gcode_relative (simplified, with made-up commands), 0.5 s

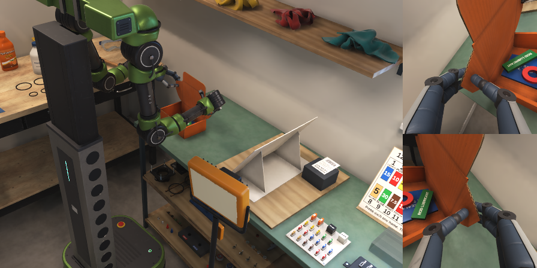R 573 -141 172, 74 42 -52, 66 -58 48, 5, tips 0 -11 145, 12 11 146, -12 11 146. L 613 147 173, 59 -61 -52, -80 -37 -48, 3, tips 0 10 145, 12 -10 147, -12 -10 146. Base. Camera -791 -1330 1315, 60 54 -59, 70 -72 5

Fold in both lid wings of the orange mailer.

T1 G91 G1 X-13.0 Y5.9 Z0.2 A1.6 B6.3 C-13.5 S0.0
T1 M100 (thumb) 0.0 6.0 -2.5
T1 M100 (index) 0.0 -4.1 -1.7
T1 M100 (middle) 0.0 -3.0 -1.1
T2 G91 G1 X-15.1 Y-2.0 Z-0.1 A0.2 B6.4 C15.0 S0.0
T2 M100 (index) 0.0 1.8 -0.2
T2 M100 (middle) 0.0 1.0 -0.3
